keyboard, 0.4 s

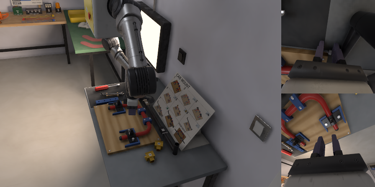R 0 786 927, 0 100 0, 0 0 -100, 23. L 27 980 1310, 0 100 0, 95 0 32, 25. Base. Camera 993, 3 58 81, 100 -6 0

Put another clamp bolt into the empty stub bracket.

L> r6 x25
